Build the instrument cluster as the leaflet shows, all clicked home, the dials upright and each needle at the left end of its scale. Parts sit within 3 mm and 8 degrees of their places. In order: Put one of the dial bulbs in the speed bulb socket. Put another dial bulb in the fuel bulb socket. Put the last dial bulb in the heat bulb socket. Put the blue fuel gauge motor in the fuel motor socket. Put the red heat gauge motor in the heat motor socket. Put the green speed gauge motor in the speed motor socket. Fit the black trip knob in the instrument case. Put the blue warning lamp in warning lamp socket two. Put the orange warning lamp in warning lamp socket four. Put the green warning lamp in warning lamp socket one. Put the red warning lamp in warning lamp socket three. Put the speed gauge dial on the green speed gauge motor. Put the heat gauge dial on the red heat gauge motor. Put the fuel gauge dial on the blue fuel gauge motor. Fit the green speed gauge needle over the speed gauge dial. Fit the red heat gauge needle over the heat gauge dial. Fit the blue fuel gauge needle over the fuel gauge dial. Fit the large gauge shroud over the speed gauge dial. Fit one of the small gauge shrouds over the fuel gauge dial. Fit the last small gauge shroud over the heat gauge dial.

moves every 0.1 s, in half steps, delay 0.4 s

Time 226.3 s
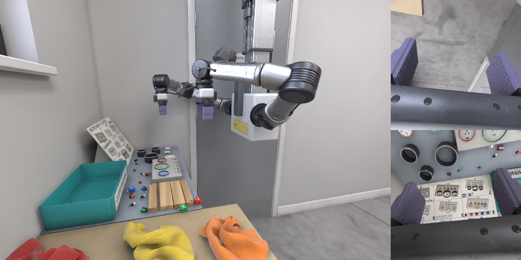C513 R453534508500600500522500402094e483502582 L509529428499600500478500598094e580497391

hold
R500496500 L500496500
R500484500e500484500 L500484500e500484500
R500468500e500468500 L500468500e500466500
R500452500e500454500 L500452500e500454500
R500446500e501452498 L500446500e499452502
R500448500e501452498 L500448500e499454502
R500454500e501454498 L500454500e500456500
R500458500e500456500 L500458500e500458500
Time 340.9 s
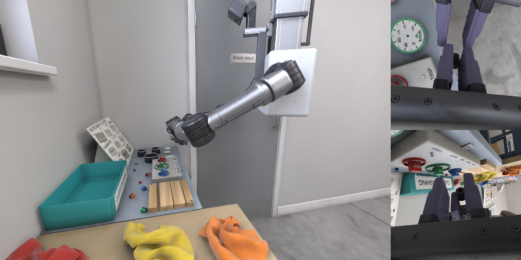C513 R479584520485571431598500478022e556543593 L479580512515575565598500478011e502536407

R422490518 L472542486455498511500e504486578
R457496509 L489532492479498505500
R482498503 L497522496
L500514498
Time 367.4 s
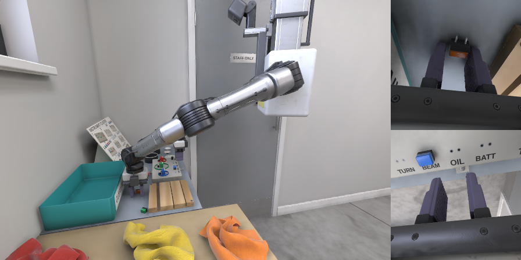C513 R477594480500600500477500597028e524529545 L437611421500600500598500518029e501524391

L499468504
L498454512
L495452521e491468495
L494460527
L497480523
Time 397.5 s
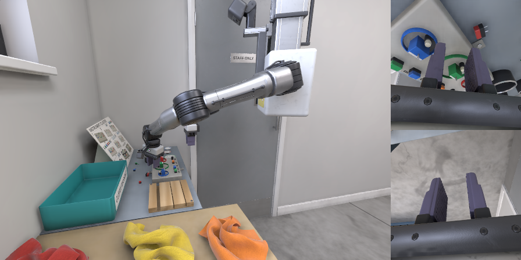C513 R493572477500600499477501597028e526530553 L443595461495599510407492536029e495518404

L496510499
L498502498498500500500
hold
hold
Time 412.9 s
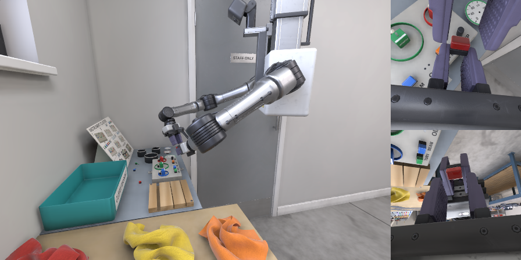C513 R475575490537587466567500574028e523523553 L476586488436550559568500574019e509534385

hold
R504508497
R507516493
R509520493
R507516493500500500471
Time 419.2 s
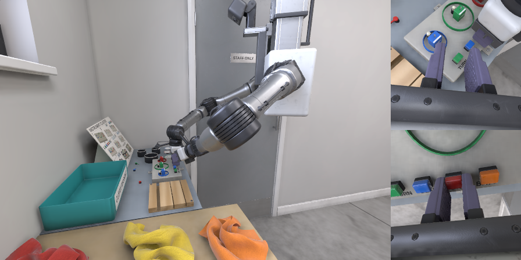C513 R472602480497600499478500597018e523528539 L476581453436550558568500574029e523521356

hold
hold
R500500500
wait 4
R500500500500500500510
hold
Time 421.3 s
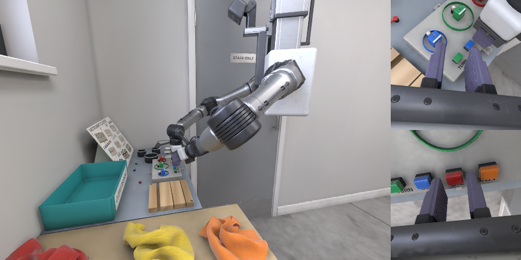C513 R473600480498600499478500598028e523527540 L476581453436550558568500574029e523521356

R462506623502554498540
R462506623500554498536e510494551
R467512612500548498500
R472522591500540498500
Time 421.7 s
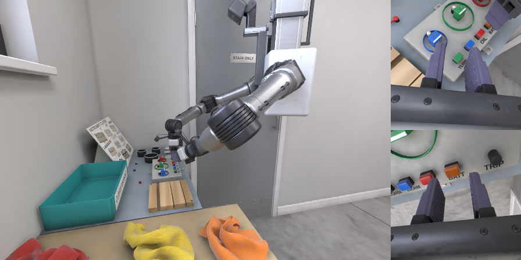C513 R468595493499600499497501600040e523525550 L476581453436550558568500574029e523521356

R481532562502528500500
R491532532502514500500
R497524509
R500512500500500500500
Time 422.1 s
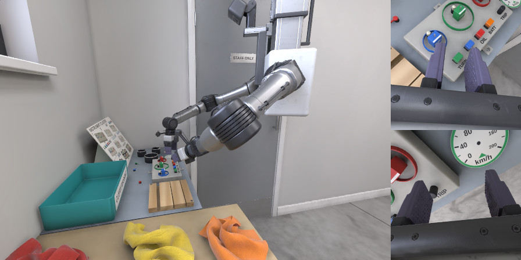C513 R460597521501600500537500593080e526525561 L476581454436550559568500574029e523521356

hold
hold
hold
R498508498500500502500
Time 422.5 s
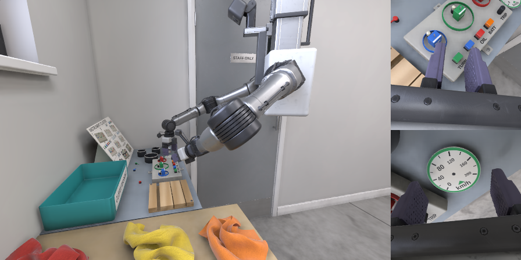C513 R458603527501600500545499589085e526527559 L476581453436550558568500574029e523521356

R496518499
R498528498
R498532498498500502500
R498528498
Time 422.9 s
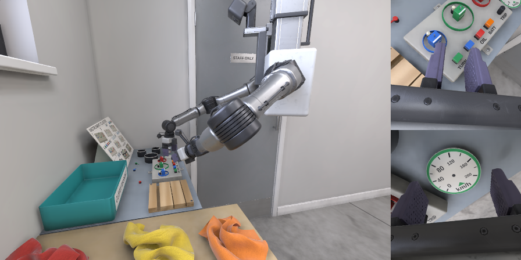C513 R458603527501600500545499589085e526528559 L476581453436550558568500574029e523521356

R498518500500500500496
R500508500
hold
hold
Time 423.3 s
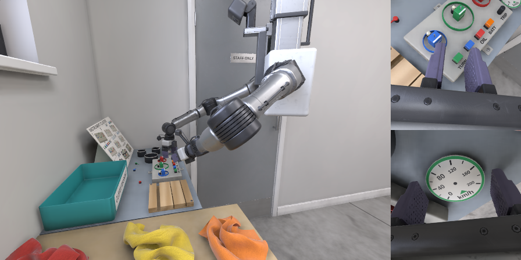C513 R457608526500600500545500589085e527530556 L476581453436550558568500574029e523521356

R500500500500500500496
hold
R500500500500500500496
hold
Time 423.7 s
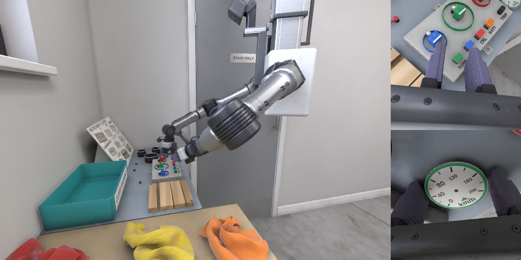C513 R457610526500600500545500589081e527532554 L476581453436550558568500574029e523521356

R500500500500500500496
hold
R500500500500500500496
hold
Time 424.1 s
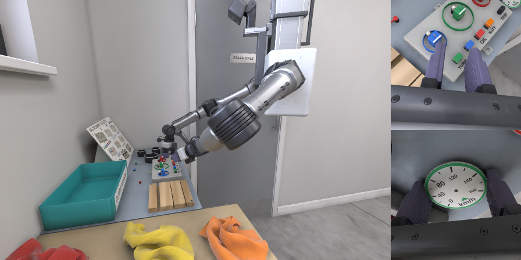C513 R457610526500600500546500589073e527532554 L476581453436550558568500574029e523521356

R500500500500500500496
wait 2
R500496500 L500496500
R500484500e498480502 L500484500e500484500
R500466502e499464504 L500468500e500468500
R498450500e501452506 L498452500e500454500
R500450500e501454506 L500450500e500454498
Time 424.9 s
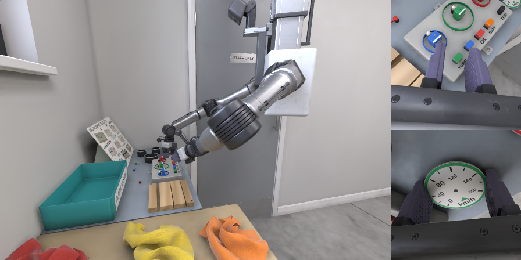C513 R457610526500600500546500589070e527532554 L476581453436550558568500574029e523521356

R500452500e501456504 L502452500e500454498
R500460500e500460500 L500460500e500460500
R500462500e500462500 L498462500e500462500
R500464500e502462500 L500464500e500464502
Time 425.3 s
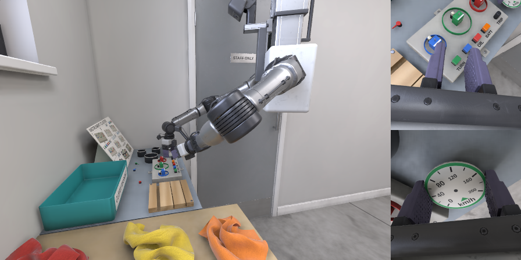C513 R457603526500600500545500589070e527523555 L476574453436550558568500574029e523513355

R500466500e502462498 L502466500e500464502
R500478500e500470490 L500476500e501470504
Re502486490
hold
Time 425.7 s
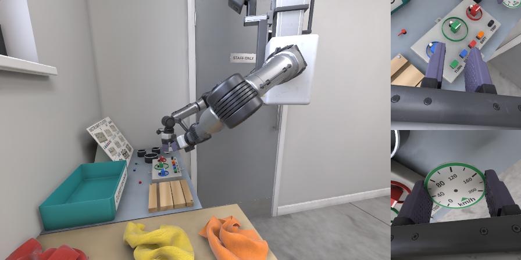C513 R457595526500600500546500589070e527517555 L476566453436550558568500574029e523507355

hold
hold
hold
L500500500 B500500501
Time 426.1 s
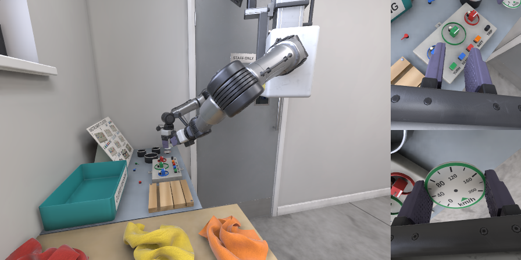C513 R457590526500600500546500589070e527512554 L476561453436550558568500574029e523501356

B500500507
B501499515
B501498524
B501498532
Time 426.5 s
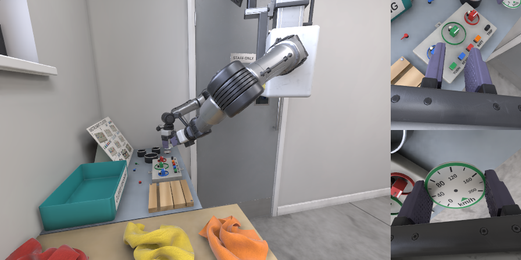C513 R457590526500600500546500589070e527512554 L476561453436550558568500574029e523501356

B501498540
B501497548
B501496555
B502496562
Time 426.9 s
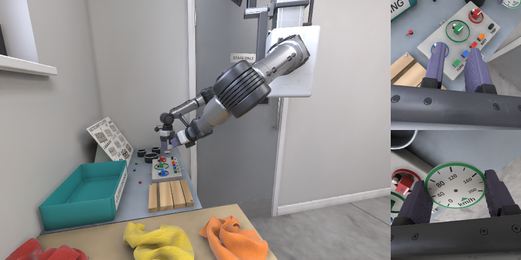C513 R455590520500600500541500591070e522511549 L477561448433550555564500577029e531501351

B502495568
B501495573
B500494577
B501494581
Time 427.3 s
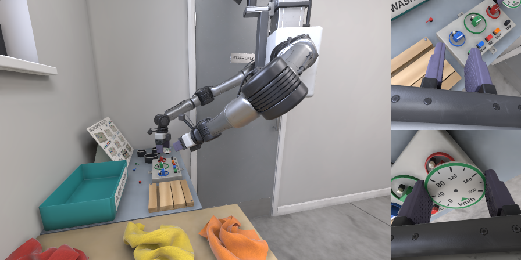C513 R450590502500600500530500595070e514511541 L481561434427550547554500584029e544501345

R500500500500500502500 B501493584
B500493586
R502500501 B499493587
B499493588
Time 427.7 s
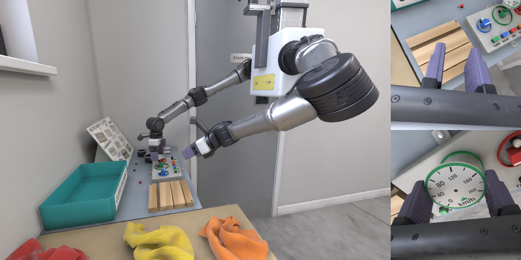C513 R448590468500600500507500600070e500512518 L494561408418550529533500594029e580501336

B499493588
B499493587
B498494584
B497495580
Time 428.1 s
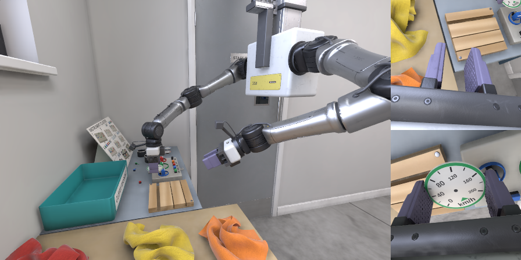C513 R454591437500600500486500599070e495512500 L512561389414550511513500599029e607501336

B498495577
B498495573
B497496568
B497496561
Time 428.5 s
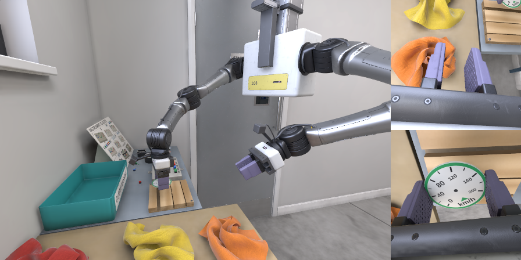C513 R469590404500600500462500592070e493511475 L537561371414550489488500599029e642501344

B498496555
B498497547
B498499539
B499499531
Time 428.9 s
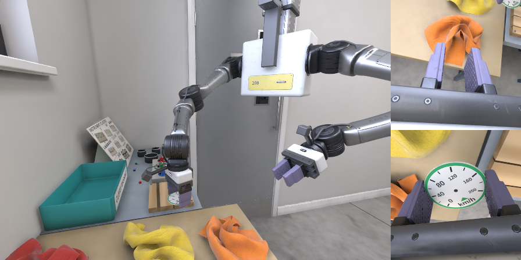C513 R488590379500600500443500582070e497511454 L562561362418550472467500595029e670501357

B499499523
B499499515
hold
hold
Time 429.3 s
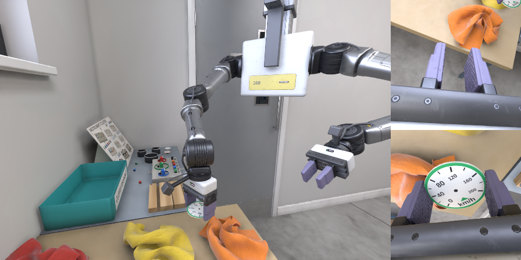C513 R506590365500600499431500573070e503511439 L581561358423550460453500588029e690501371

hold
hold
hold
hold
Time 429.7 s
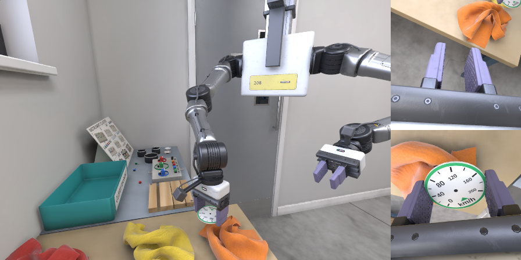C513 R511591362500600499429500570070e504511437 L586561358425550457450500587029e693501374

hold
E492503
E468512
E434525
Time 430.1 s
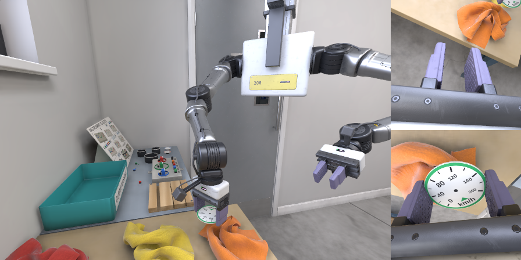C513 R510590362500600499429500570070e504511437 L585561358425550457450500587029e693501373

E402537
E383544
E384543
E405535
E441522
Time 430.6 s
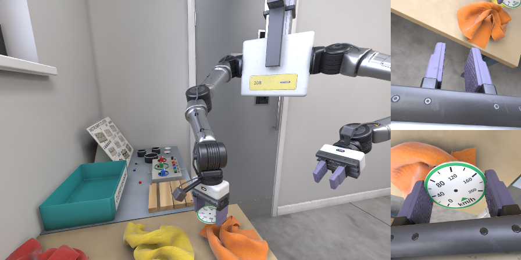C513 R510590362500600499429500570070e504511437 L585561358425550457450500587029e693501373

hold
hold
hold
hold
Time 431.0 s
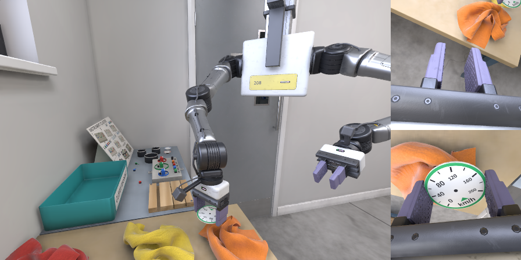C513 R510590362500600499429500570070e504511437 L585561358425550457450500587029e693501373

hold
hold
R492500516500504500500
R482500538500510500500
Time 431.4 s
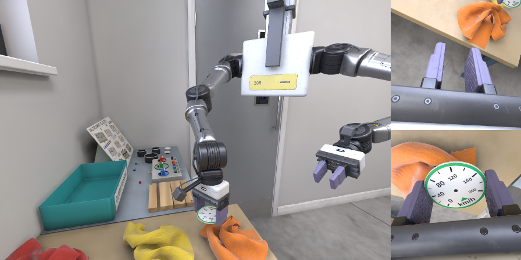C513 R510590362500600499429500570070e504511437 L585561358425550457450500587029e693501373

R463500571500518500500
R450502598501524498500
R444502617501528498500
R441500623501530498500e404488607
R441500623500530500500
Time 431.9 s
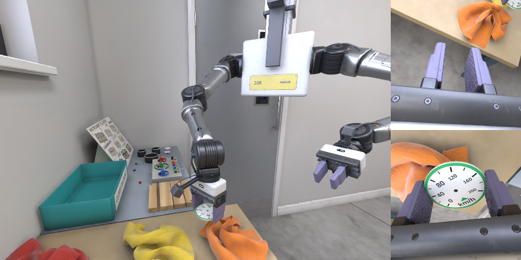C513 R508590367499600499432500573070e500511440 L585561358425550457450500587029e693501373

R440500624500530500500
R441502627503530499500
R440502624503530499500
R439502622501530498500
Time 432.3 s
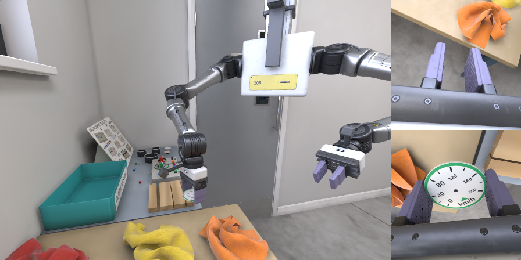C513 R495590393500600499450501587070e475510465 L585561358425550457450500587029e693501373

R441502623500530500500
R440500624500530500500e470468612
R441500623500530500500
R439500622501530498500
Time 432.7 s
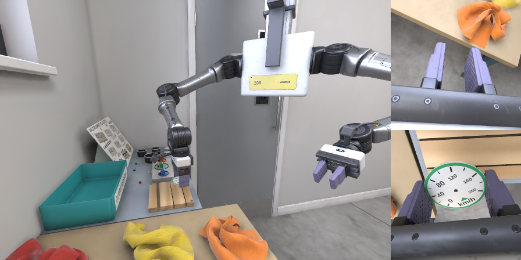C513 R484591415500600500467500594070e466508482 L585561358425550457450500587029e693501373

R441502623501530498500
R441502623500530500500
R442502621502530501500
R445504614502528501500
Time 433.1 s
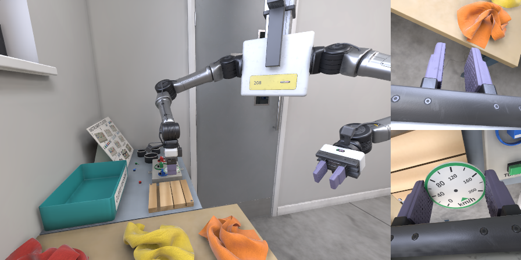C513 R471591440500600499488501599070e459502506 L585561358425550457450500587029e693501373

R452506599500524500500
R466516570500518500500
R481522540500510500500
R492522512
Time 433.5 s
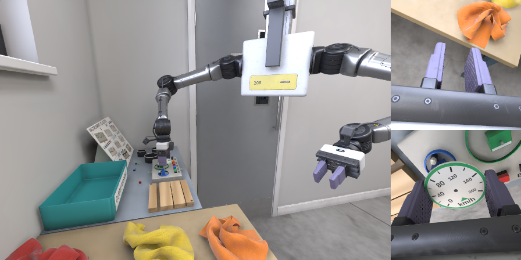C513 R458591467500600500512500599070e459493530 L585561358425550457450500587029e693501373

R498516504
R500508500
hold
hold
